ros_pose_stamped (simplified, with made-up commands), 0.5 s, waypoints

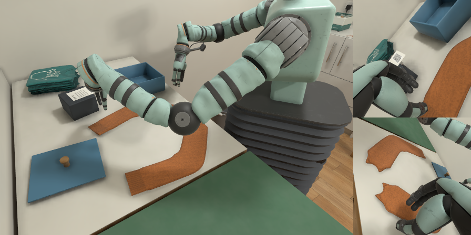R 398 67 903, 0 -1 -100, 3 100 -1, 28, tips 13 19 105, 18 60 105, 3 60 105. L 595 325 899, 0 -1 -100, -77 64 0, 28, tips 12 -19 104, 18 -59 105, 4 -60 105. Base. Camera 106 837 1335, 30 -74 -60, -93 -37 0
right_pose: {position: {x: 0.3979, y: 0.0673, z: 0.9026}, orientation: {x: -0.016, y: -1.000, z: 0.005, w: 0.000}}
right_gripper: {position: 0.0280}
right_thumb: {thumb_x: 0.0128, thumb_y: 0.0190, thumb_z: 0.1046}
right_index: {index_x: 0.0176, index_y: 0.0596, index_z: 0.1051}
right_middle: {middle_x: 0.0035, middle_y: 0.0597, middle_z: 0.1054}
left_pose: {position: {x: 0.5951, y: 0.3254, z: 0.8994}, orientation: {x: 0.422, y: -0.906, z: 0.002, w: 0.003}}
left_gripper: {position: 0.0277}
left_thumb: {thumb_x: 0.0122, thumb_y: -0.0192, thumb_z: 0.1042}
left_index: {index_x: 0.0177, index_y: -0.0593, index_z: 0.1053}
left_middle: {middle_x: 0.0035, middle_y: -0.0597, middle_z: 0.1053}
base: {forward: 0.0000, left: 0.0000, turn_left: 0.000}

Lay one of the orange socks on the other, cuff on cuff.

right_pose: {position: {x: 0.3861, y: 0.1351, z: 0.8745}, orientation: {x: 0.162, y: -0.987, z: 0.001, w: 0.000}}
right_gripper: {position: 0.0282}
right_thumb: {thumb_x: 0.0127, thumb_y: 0.0185, thumb_z: 0.1041}
right_index: {index_x: 0.0176, index_y: 0.0601, index_z: 0.1052}
right_middle: {middle_x: 0.0035, middle_y: 0.0603, middle_z: 0.1050}
left_pose: {position: {x: 0.6021, y: 0.3558, z: 0.8592}, orientation: {x: 0.370, y: -0.929, z: 0.003, w: -0.001}}
left_gripper: {position: 0.0279}
left_thumb: {thumb_x: 0.0122, thumb_y: -0.0190, thumb_z: 0.1042}
left_index: {index_x: 0.0177, index_y: -0.0595, index_z: 0.1053}
left_middle: {middle_x: 0.0036, middle_y: -0.0601, middle_z: 0.1050}
base: {forward: 0.0001, left: 0.0000, turn_left: 0.000}
